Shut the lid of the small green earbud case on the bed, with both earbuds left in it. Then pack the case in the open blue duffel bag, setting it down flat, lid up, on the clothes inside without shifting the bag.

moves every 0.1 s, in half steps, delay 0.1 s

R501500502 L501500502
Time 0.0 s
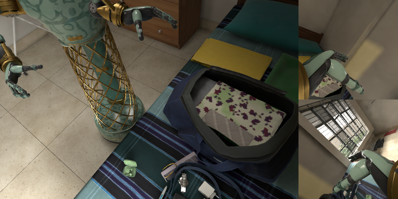C553 R398604354598505479479511403081t513490603i518589604m503590605e327560388 L497577363546517413412500453080t513510603i518411604m503411605e473530417

R501502502 L501502502
R499508503e502508499 L502508504e500510496
R499516503e502516499 L502516504e501520497
R501524502e502526499 L499524503e499528498
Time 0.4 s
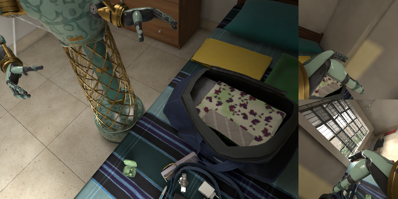C553 R397606354598505479479511403081t513490603i518589604m503590605e327562388 L497579363546517413412500453080t513510603i518411604m503411605e473532417

R502530504e502532499 L499532503e499534498
R502538504e502540499 L501540502e500540496
R501546502e502546495 L501546502e500546491
R501552502e503552492 L501552502e500548487
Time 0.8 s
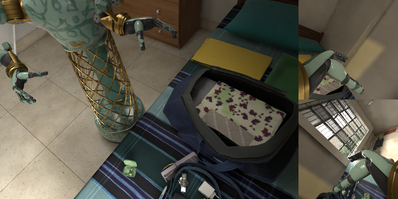C553 R398614354598505479479511403081t513490603i518589604m503590605e327571388 L497588363546517413412500453080t513510603i518411604m503411605e473540416

R499546503e502546495 L501548502e498546492
R499542503e504542498 L502542504e498544496
R502542504e504542498 L500540504e501542497
R502540504e501542497 L500540504e500542496
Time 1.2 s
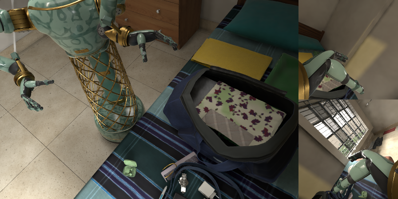C553 R398625354598505479479511403081t513490603i518589604m503590605e327581387 L497598363546517413412500453080t513510603i518411604m503411605e473550415

R501538502e502538499 L501540502e500540496
R501536502e502536499 L501538502e499540498
R501540502e502540499 L501540502e499542498
R499542503e501544497 L501542502e500544496
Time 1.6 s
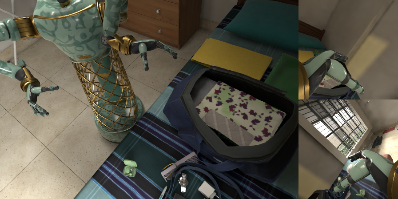C553 R398633354598505479479511403081t513490603i518589604m503590605e327589387 L497607363546517413412500453080t513510603i518411604m503411605e473558415

R499540503e502540499 L499540503e500542496
R501538502e502538499 L499538503e501540497
R501538502e502538499 L501538502e499540498
R501538502e502538499 L501538502e500542500
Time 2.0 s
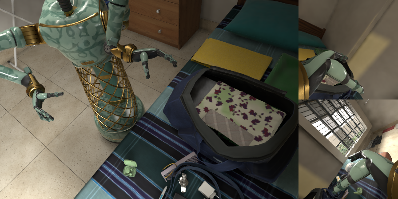C553 R398642354598505479479511403081t513490603i518589604m503590605e327598387 L497615363546517413412500453080t513510603i518411604m503411605e473567415

R501540502e502542499 L502542504e501544497
R499544503e501544497 L502544504e500544496
R499542503e502542499 L501540502e500542496
R501538502e502538499 L499538503e499540498
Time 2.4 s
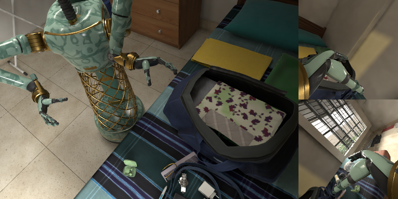C553 R397651354598505479479511403081t513490603i518589604m503590605e327607387 L497625363546517413412500453080t513510603i518411604m503411605e473576415

R501538502e502538499 L499540503e499542498
R501540502e502540499 L501540502e501544497
R501540502e502542499 L501540502e501542497
R501542502e501542497 L501542502e500542496
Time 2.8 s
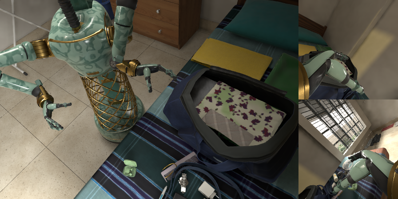C553 R398660354598505479479511403081t513490603i518589604m503590605e327616387 L497633363546517413412500453080t513510603i518411604m503411605e473585415

R499540503e502540499 L501540502e500542496
R499538503e502538499 L501540502e499540498
R501540502e502540499 L501540502e499542498
R501542502e502544499 L499542503e501544497
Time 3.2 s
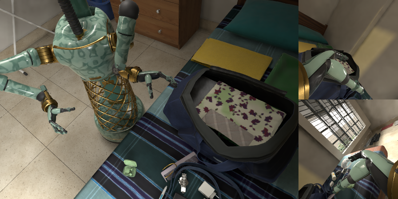C553 R398669354598505479479511403081t513490603i518589604m503590605e327625387 L497642363546517413412500453080t513510603i518411604m503411605e473594415

R501540502e500542500 L499542503e501544497
R501536502e501538502 L501538502e500542500
R501530502e500532504 L501530502e502538508
R501522502e500524504 L501522502e501528506
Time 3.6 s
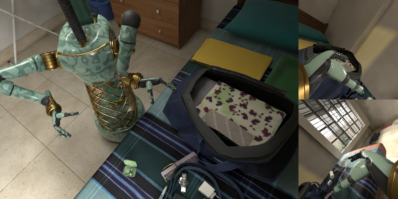C553 R398677354598505479479511403081t513490603i518589604m503590605e327633388 L497650363546517413412500453080t513510603i518411604m503411605e473603416

R499514503e500516500 L501514502e500516500
hold
hold
hold
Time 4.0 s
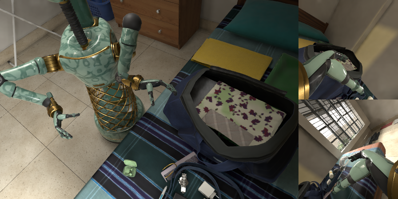C553 R398679355598505479479511403081t513490603i518589604m503590605e327635388 L497652363546517413412500453080t513510603i518411604m503411605e473605417

hold
L497508499503502501500t500495501i500503501m500502500
L492518493509506500500t500476504i499515504m500509501
L483530484515510499500t500492502i500506502m500504500
L477540476520514499500t500503500i500499500
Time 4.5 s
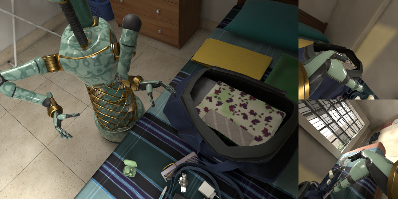C553 R398679355598505479479511403081t513490603i518589604m503590605e327635388 L496655362544521412410502456068t513498606i517419607m503416606e472606414

L473550471526518499500
L469556468529520499500
L466558467530520501500
L468558467530520501500t500501500
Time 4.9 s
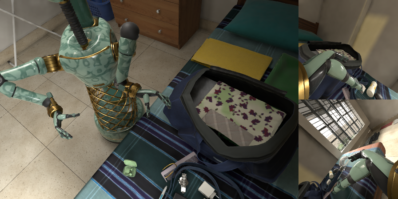C553 R397679354598505479479511403081t513490603i518589604m503590605e327635388 L489667354532538413405510469078t513506605i518416606m503415605e470610406

L468558467531520500500
L468556467531520500500
L467556465529520499500
L467556465529520499500
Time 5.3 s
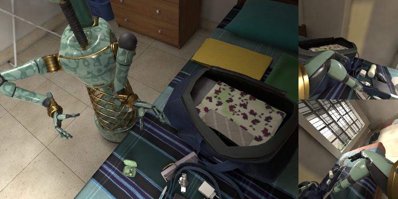C553 R397679355598505479479511403081t513490603i518589604m503590605e327635388 L482680347521557421402516486078t513506605i518416606m503415605e467616399

L467558465530520501500
L470558466530520501500
L470556466530520501500
L470556466529520499500
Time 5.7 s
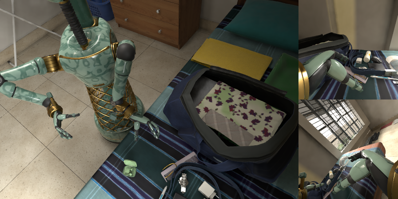C553 R397679354598505479479511403081t513490603i518589604m503590605e327635388 L474693339510574433402517504079t513507604i518416606m503415605e464623393

L471552467527520500500
L473546471525516501500
L481532480518512500500
L490520489509508500500
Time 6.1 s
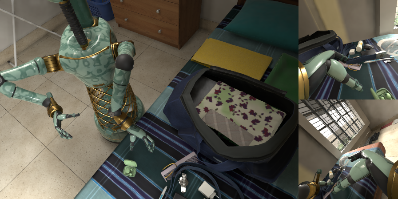C553 R397679354598505479479511403081t513490603i518589604m503590605e327635388 L468705332503586449403515520079t513507604i518416606m503415605e462630389

L496508495503504501500
hold
hold
hold
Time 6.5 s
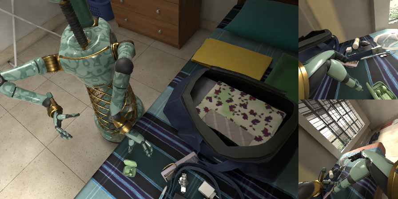C553 R397679354598505479479511403081t513490603i518589604m503590605e327635388 L466706331501587451404514523079t513507604i518416606m503415605e462631389

hold
hold
L504500503
L504500505
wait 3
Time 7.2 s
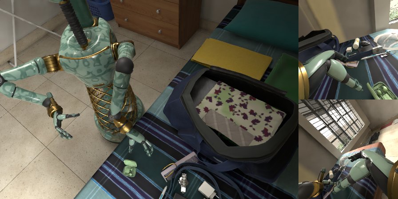C553 R397679355598505479479511403081t513490603i518589604m503590605e327635388 L467706331501587451404514523079t513507604i518416606m503415605e462631389

L500516500
L497532499
L496550495
L495562494502500499500
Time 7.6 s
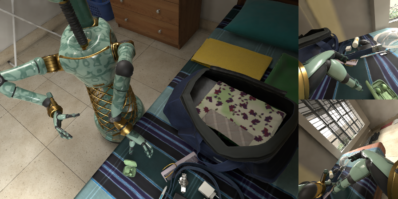C553 R397679355598505479479511403081t513490603i518589604m503590605e327635388 L466713330501587451404514523079t513507604i518416606m503415605e461636387

L495552489
L495530485
L494506478
L494492474499502503500
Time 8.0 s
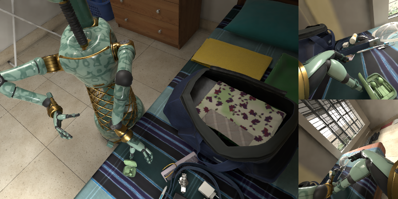C553 R397679354598505479479511403081t513490603i518589604m503590605e327635388 L465720326502588452404514523079t513507604i518416606m503415605e459645384

L492494470
L493500468
L491506469
L493512472
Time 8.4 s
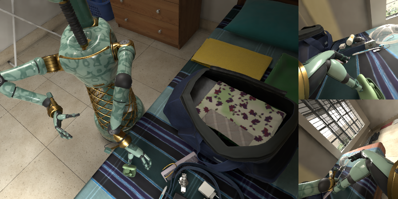C553 R397679354598505479479511403081t513490603i518589604m503590605e327635388 L463720319500588452404513524079t513507604i518416606m503415605e457649384

L495520476
L496522482
L497518490
L500512496
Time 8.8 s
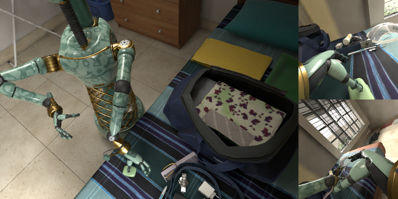C553 R397679354598505479479511403081t513490603i518589604m503590605e327635388 L462724314500588452404513524079t513507604i518416606m503415605e454658384

hold
hold
hold
L497498504
L494490505t500498501
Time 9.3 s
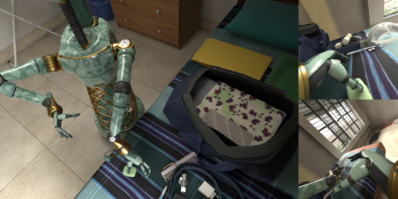C553 R397679355598505479479511403081t513490603i518589604m503590605e327635388 L462725314500588452404513524079t513507604i518416606m503415605e454658384

L478488515499498503500
L462490523499498507500t500499500
L457500525500500509500
L460512524501500506500t500501500
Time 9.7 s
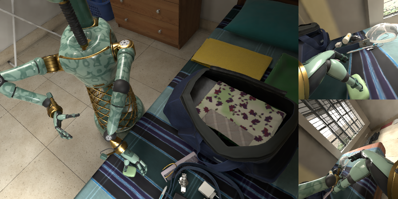C553 R397679355598505479479511403081t513490603i518589604m503590605e327635388 L456723317497587452403510523078t513506605i518416606m503415605e452654384

L474524515500500504500
L490532507
L500528504
L502518504
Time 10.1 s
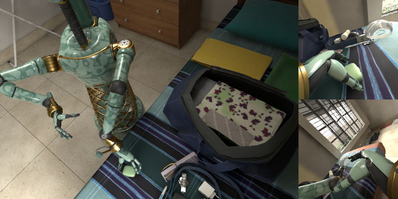C553 R397679354598505479479511403081t513490603i518589604m503590605e327635388 L451729319495587452403507523079t513507604i518416606m503415605e450659384

L502508504
L502502504
hold
hold
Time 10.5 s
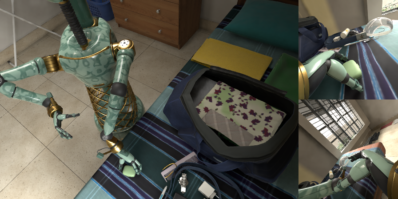C553 R397679355598505479479511403081t513490603i518589604m503590605e327635388 L451730319495587452403507523079t513507604i518416606m503415605e450660384

Lt500496500i500501500m500504500
Lt500495500i500502500m500505500
Lt500495500i500501499m500505500
Lt500496500i500499499m500505500
Lt500496500i500497498m500505500
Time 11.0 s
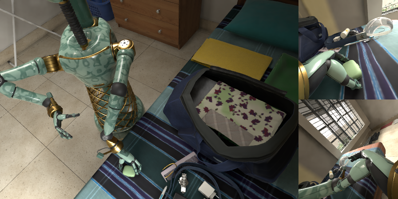C553 R397679354598505479479511403081t513490603i518589604m503590605e327635388 L451730319495587452403507523068t513501605i517421607m504421605e450660384

Lt500496500i500497498m500505500
Lt500496500i500492498m500505500
Lt500496500m500505500
Lt500496500m500505500
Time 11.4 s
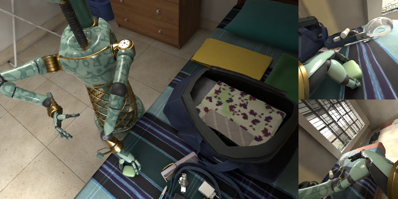C553 R397679354598505479479511403081t513490603i518589604m503590605e327635388 L451730319495587452403507523063t513497605i517416606m504426605e450660384

Li500499500m500501500
Lt500489500i500507502m500503500
Lt500481499i500512503m500506499
L501498502t500480499i500512503m500508499
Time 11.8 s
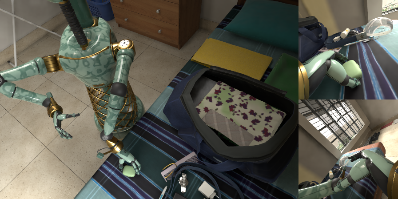C553 R397679354598505479479511403081t513490603i518589604m503590605e327635388 L451730319495587452403507523058t513493605i517420607m503425605e450660384

L501488502t500482498i500509501m500511498
L502474504m500513498
L508452507t500482498
L512436510
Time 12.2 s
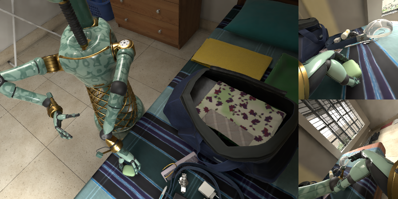C553 R397679354598505479479511403081t513490603i518589604m503590605e327635388 L451725319495587452403507523056t513493605i517423607m503425605e451654384

L518424514
L523422515
L520438513
L513458509
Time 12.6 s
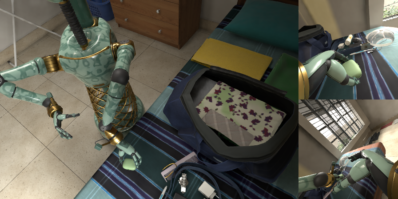C553 R397679355598505479479511403081t513490603i518589604m503590605e327635388 L455709322495587451403507523056t513493605i517423607m503425605e457639386

L508478507
L504492505
hold
hold
L507490505
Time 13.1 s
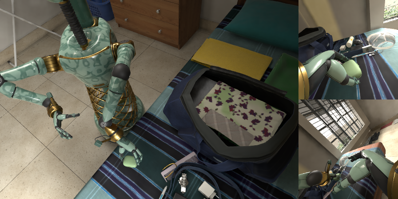C553 R397679354598505479479511403081t513490603i518589604m503590605e327635388 L456707322495587452403507523056t513493605i517423607m503425605e458637386

L514478511500498500500
L527462520500496500500
L539446526500494500500
L549430532500492500500
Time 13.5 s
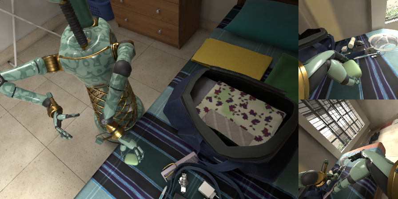C553 R397679354598505479479511403081t513490603i518589604m503590605e327635388 L460700325496587452403507521056t513493605i517423607m503425605e462629390

L556420537500490500500
L559418540500490500500
L562422541500490500500t499482498m501512499
L567426543502488499500
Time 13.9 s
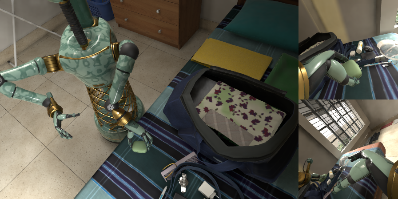C553 R397679355598505479479511403081t513490603i518589604m503590605e327635388 L472683333499587451401507515056t513493605i517423607m503425605e472616401

L571430546502488499500
L575436548500488500500
L577442549500486500500
L581454552502486499500
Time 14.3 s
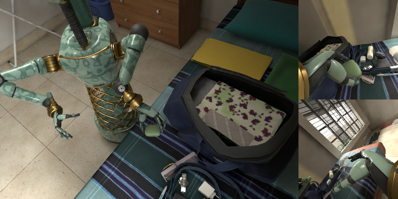C553 R397679355598505479479511403081t513490603i518589604m503590605e327635388 L488669343502587451400506506056t513492605i517423607m503425605e482610415

L584466555501486497500
L588476557501484497500
L588486557500484500500
L578492551500486500500
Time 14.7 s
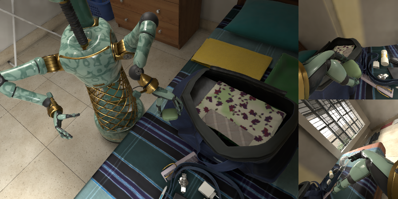C553 R398679355598505479479511403081t513490603i518589604m503590605e327635388 L506662355507587452400506496056t513492605i517423607m503425605e492611429

L567494543501488497500e551540537
L564492540501490497500e578584533
L575496548501486497500e583616533
L588500557501484497500e566624530
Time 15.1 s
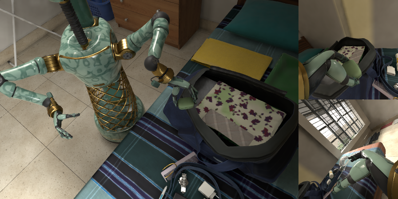C553 R398679355598505479479511403081t513490603i518589604m503590605e327635389 L521660364511587453401506488056t513492605i517423607m503425605e507627438

L592506562499484498500e543614528
R498500501 L592512562499482498500e525596519
L589518559502482499500
L583524557504484498500
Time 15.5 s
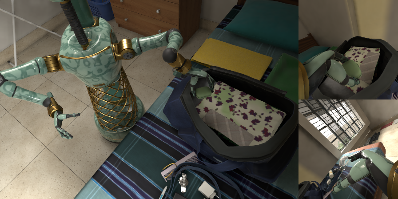C553 R398679355598506479479511403081t513490603i518589604m503590605e327635388 L541662377516587453403506477056t513492605i517423607m503425605e513650444

L577530554501488497500e501556520
L568538549501490497500e497542521
L555540540501492497500e496526524
L542538531501494497500e496516520
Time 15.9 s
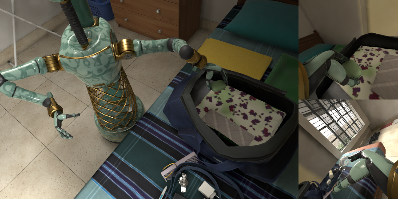C553 R398679355598506479479511403081t513490603i518589604m503590605e327635389 L557669387520587455405506470056t513492605i517423607m503425605e513660448

L528528522
L517518512
L507508505
L500502504
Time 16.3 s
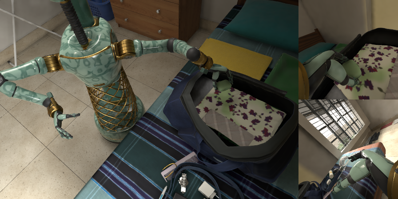C553 R398679354598506479479511403081t513490603i518589604m503590605e327635388 L563675391521587456406507468056t513492605i517423607m503425605e512662450

hold
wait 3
L496498502
L496496500
hold
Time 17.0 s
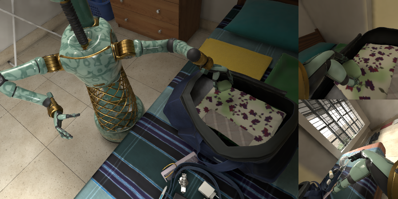C553 R398679354598506479479511403081t513490603i518589604m503590605e327635388 L563675391521587456406507468056t513492605i517423607m503425605e512662450

hold
hold
L497510504
L497522504t501482498i499505501
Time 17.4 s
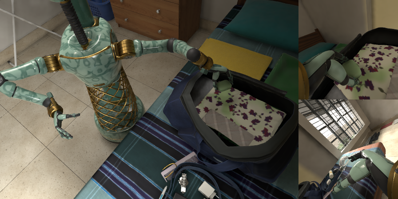C553 R398679354598506479479511403081t513490603i518589604m503590605e327635388 L563676391521587456406507468056t513492605i517423607m503425605e512663451

L496538502
L496550502
L498548501
L499540503
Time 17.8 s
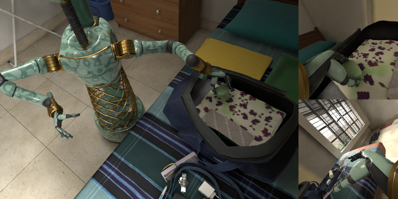C553 R398679354598506479479511403081t513490603i518589604m503590605e327635388 L563685391521587456406507468056t513493605i517422607m503425605e511666453

L497530504
L496522502
L498514501
L499510503
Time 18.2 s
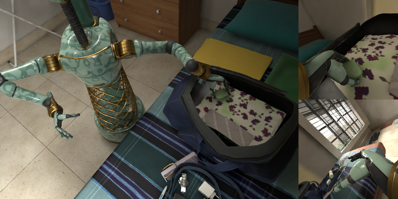C553 R398679354598506479479511403081t513490603i518589604m503590605e327635388 L563691391521587456406507468056t513493605i517422607m503425605e510667454

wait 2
L498500501
hold
Lt499486498i500504500m501509499
Lt500495500i500501500m500503500
